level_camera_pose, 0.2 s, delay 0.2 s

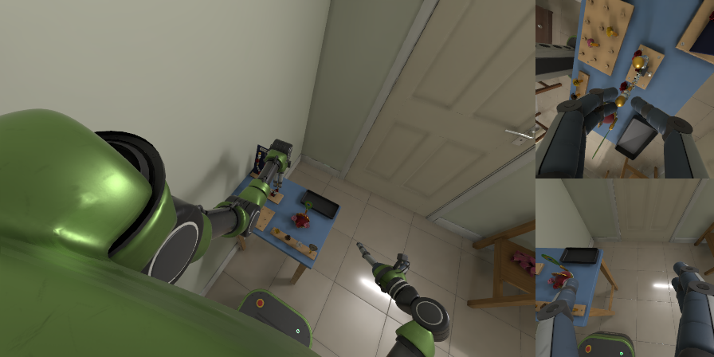R 392 749 191, 31 64 70, 91 0 -41, 126, tips 0 -75 146, 12 74 147, -12 74 147. L 54 870 569, -8 95 -30, 25 31 92, 17, tips 0 17 145, 12 -18 146, -12 -17 147. Base. Head 32 56. Camera 1024, 0 83 56, 100 0 0
R598687298531564570591500459126t500500500i500500500m500500500 L514718392492595470525531592017t500500500i500500500m500500500 B500500500 E500500

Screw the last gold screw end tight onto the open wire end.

L513718392501595469499531595017
